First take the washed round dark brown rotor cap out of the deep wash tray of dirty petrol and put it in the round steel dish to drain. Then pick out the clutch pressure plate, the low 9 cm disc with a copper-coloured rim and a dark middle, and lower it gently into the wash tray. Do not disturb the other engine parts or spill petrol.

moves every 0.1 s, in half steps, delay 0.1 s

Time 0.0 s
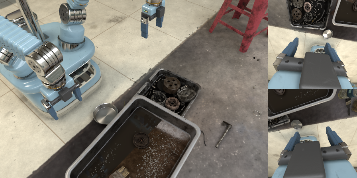C550 R435654351500600500434500424094e368588394 L514639442500600500434500425094e457588498

hold
R508506502
R524516501498500498500
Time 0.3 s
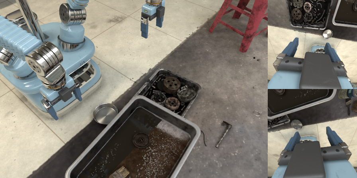C550 R436654351500600500434500425094e369588394 L514639442500600500434500425094e457588498

R551530502495500495500 L498502502
R575544504493500493500 L498502502
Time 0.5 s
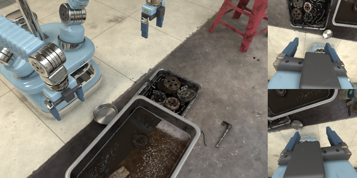C550 R440656351501600499434500425094e371589394 L514639442500600500434500425094e457589498

R593554505492500490500
R601560503492500488500
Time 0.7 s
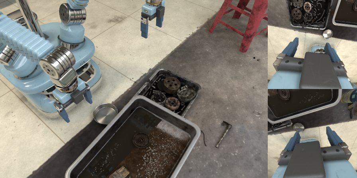C550 R448661351504600497434500425094e377592393 L514639442500600500434500425094e457588498

R607562504490500488500
R609562505490500488500
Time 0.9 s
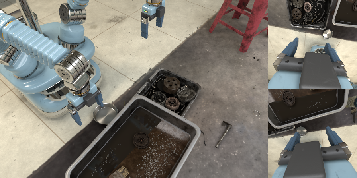C550 R459667351507600494434500425094e385597393 L514639442500600500434500425094e457588498

R607562504490500488500
R607566504490500488500
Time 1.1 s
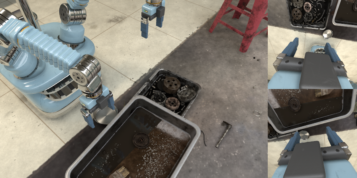C550 R469673352510599491434500425094e392603393 L514639442500600500434500425094e457588498

R605568504490500488500
R605572504490500488500
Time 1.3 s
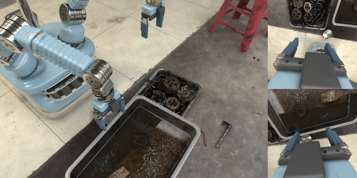C550 R479679352514598488434500425094e399610394 L514639442500600500434500425094e457588498

R598576500490500488500
R590582499490500488500
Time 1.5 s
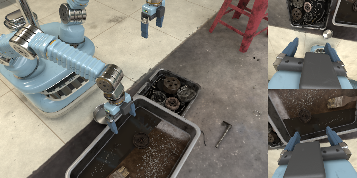C550 R489686352517597485434500425094e407619395 L514639442500600500434500425094e457588498

R574586496490500488500
R554584494492500490500
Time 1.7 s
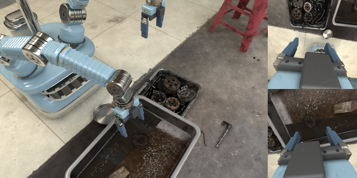C550 R495692352519597483434500425094e410624395 L514639442500600500434500425094e457588498

R530566492
R515546495497500495500
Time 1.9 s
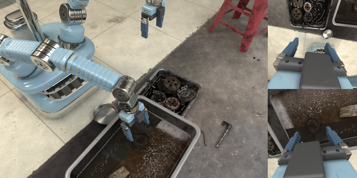C550 R500702351522596480434500425094e415635396 L514639442500600500434500425094e457588498

R505524497
R500512498
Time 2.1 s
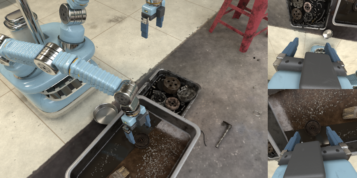C550 R501704351523595480434500425094e415636396 L514639442500600500434500425094e457588498

R498506498
hold
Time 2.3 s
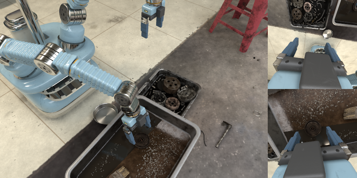C550 R501705351523595479434500425094e415636396 L514639442500600500434500425094e457588498

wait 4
R498500502
hold
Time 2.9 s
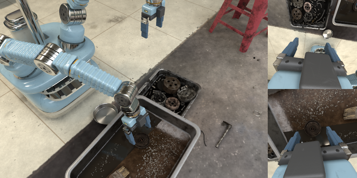C550 R501705351523595479434500425094e415636396 L514639442500600500434500425094e457588498

hold
hold
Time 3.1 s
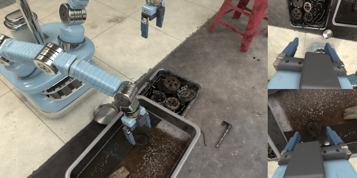C550 R501705351523595479434500425094e415636396 L514639442500600500434500425094e457588498

R500514498
R502528498
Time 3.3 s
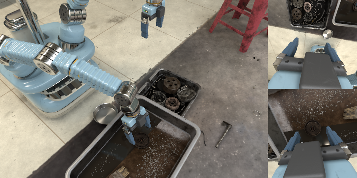C550 R501705351523595479434500425094e415637396 L514639442500600500434500425094e457588498

R503540496
R503542496
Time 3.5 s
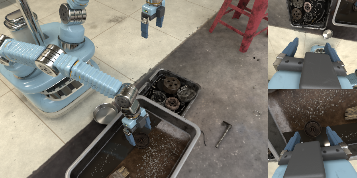C550 R501709351523595480434500425094e416639395 L514639442500600500434500425094e457588498

R503540496
R502536498
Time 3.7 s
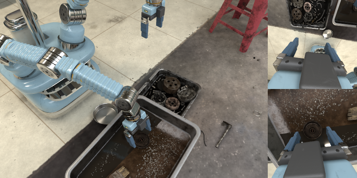C550 R501712350523595480434500425094e416641395 L514639442500600500434500425094e457588498

R502530498
R503524496
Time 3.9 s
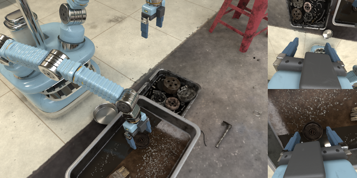C550 R502716350523595480434500425094e417645395 L514639442500600500434500425094e457588498

R500516498
hold
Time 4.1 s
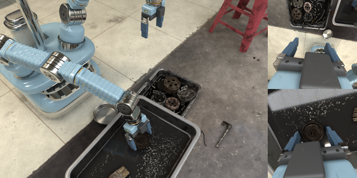C550 R502718350523595480434500425094e417648395 L514639442500600500434500425094e457588498

hold
R498500500500498500468
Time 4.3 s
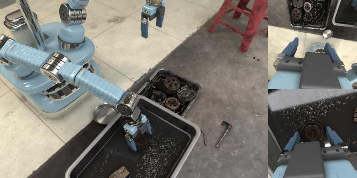C550 R502718350523595480434500425094e417647395 L514639442500600500434500425094e457588498

hold
R500500500500500500500
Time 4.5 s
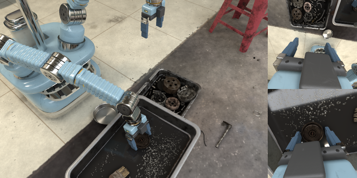C550 R502718349523595480435500424078e417647395 L514639442500600500434500425094e457588498

hold
hold
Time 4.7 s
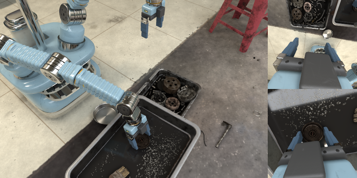C550 R502718349523595480434500425077e417648395 L514639442500600500434500425094e457588498

R498500502
hold
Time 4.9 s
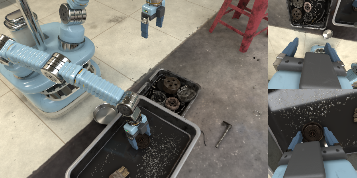C550 R502718349523595480434500425077e417648395 L514639442500600500434500425094e457588498

hold
hold
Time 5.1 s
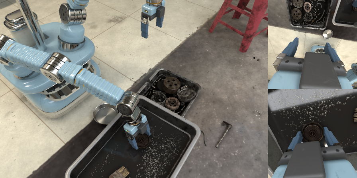C550 R502718350523595480434500425077e417648395 L514639442500600500434500425094e457588498

R498484500
R498468500
R497448504
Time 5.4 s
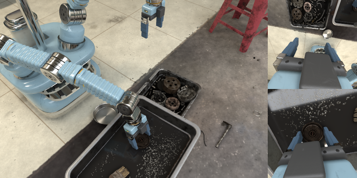C550 R502716349523595480434500425077e417646395 L514639442500600500434500425094e457588498

R492438511
R476426528
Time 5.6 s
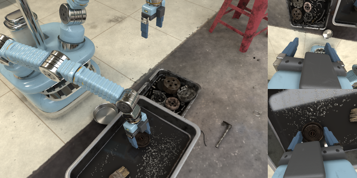C550 R502712350523595480434500425077e416641395 L514639442500600500434500425094e457588498

R456422547
R438430568
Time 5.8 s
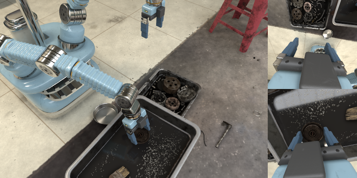C550 R500704353523595479434500425077e413628397 L514639442500600500434500425094e457588498

R426446579
R420462587502500502500
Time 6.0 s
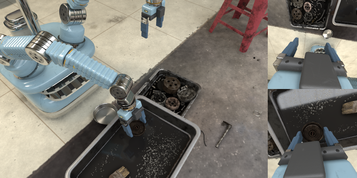C550 R494698359524595479434500425077e407614400 L514639442500600500434500425094e457588498

R418474588
R417486592
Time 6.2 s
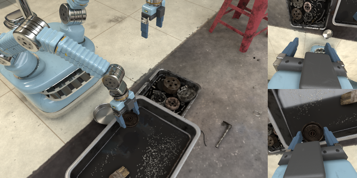C550 R486694368524595479435500424077e401604404 L514639442500600500434500425094e457589498

R418500590
R420518591
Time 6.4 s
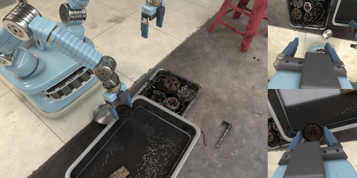C550 R478693376523595480434500424077e396597409 L514639442500600500434500425094e457589498

R424536589502500502500
R433558585
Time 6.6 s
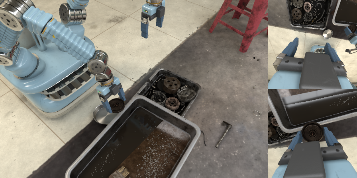C550 R471695385523595480434500424077e393592414 L514639442500600500434500425094e457589498

R443576577
R452590568
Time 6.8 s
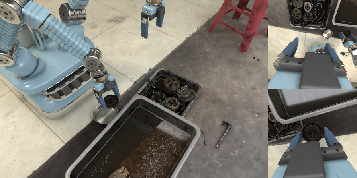C550 R464701393523595480434500424077e394591418 L514639442500600500434500425094e457589498

R460600562
R465604554
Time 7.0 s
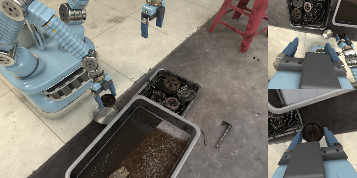C550 R460709399523595480434500425077e398594424 L514639442500600500434500425094e457589498

R470606551
R471608547502500500500
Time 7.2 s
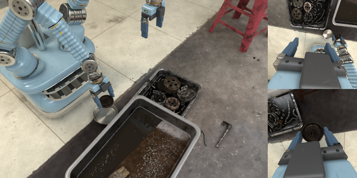C550 R458717403522595480434500425077e401596427 L514639442500600500434500425094e457589498

R473612546
R476614538
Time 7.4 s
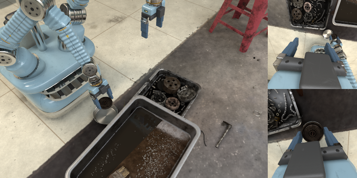C550 R455728408522596480434500425077e407601433 L514639442500600500434500425094e457588498

R481614533
R486604520
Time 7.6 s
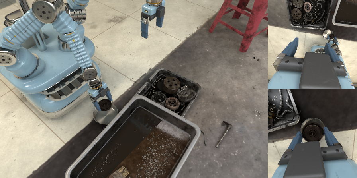C550 R452741413522596481434500425077e416614441 L514639442500600500434500425094e457588498

R491588513
R497562506
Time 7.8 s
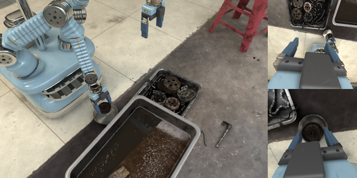C550 R451751414522596481434500425077e420622444 L514639442500600500434500425094e457588498

R500538502
R500518500
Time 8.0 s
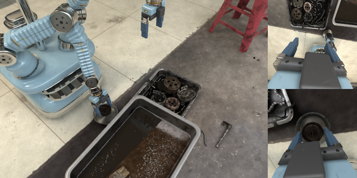C550 R451757415522596481434500425077e422626445 L514639442500600500434500425094e457588498

R500508500
hold
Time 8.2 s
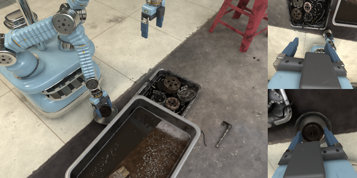C550 R451758415522596481434500425077e422627445 L514639442500600500434500425094e457588498

hold
hold
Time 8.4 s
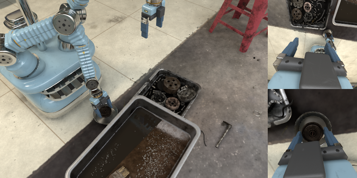C550 R451758415522596481434500425077e422627445 L514639442500600500434500425094e457588498

hold
hold
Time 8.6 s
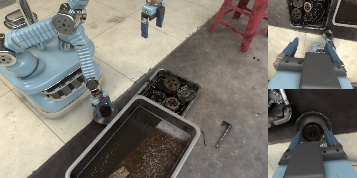C550 R451758415522596481434500425077e422627445 L514639442500600500434500425094e457589498

R500502500
hold
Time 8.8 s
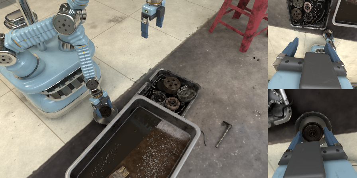C550 R451758415522596481434500425077e422627445 L514639442500600500434500425094e457589498

hold
hold
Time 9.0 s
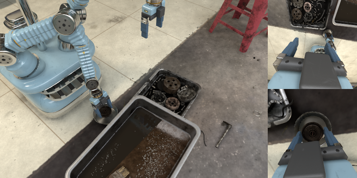C550 R451759415522596481434500425077e422627445 L514639442500600500434500425094e457589498

R500512500
R500524502
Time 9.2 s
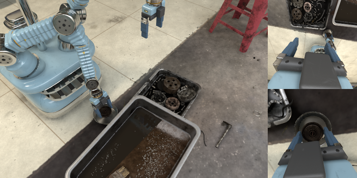C550 R451759415522596481434500425077e422627445 L514639442500600500434500425094e457588498

R502536502
R502538502
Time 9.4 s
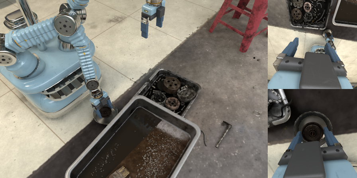C550 R451761415522596481434500425077e423629445 L514639442500600500434500425094e457589498

R500534502
R500528502
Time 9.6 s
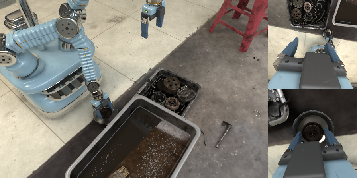C550 R451765415522596481434500425077e424634446 L514639442500600500434500425094e457589498

R500518500
R500514500500500500517
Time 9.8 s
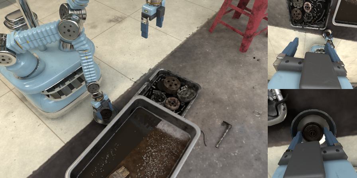C550 R451768415522596481434500425077e425636446 L514639442500600500434500425094e457588498

hold
R500504500
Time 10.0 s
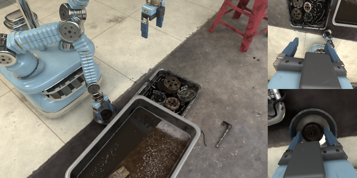C550 R451769415522596481434500425077e425637446 L514639442500600500434500425094e457588498

hold
hold
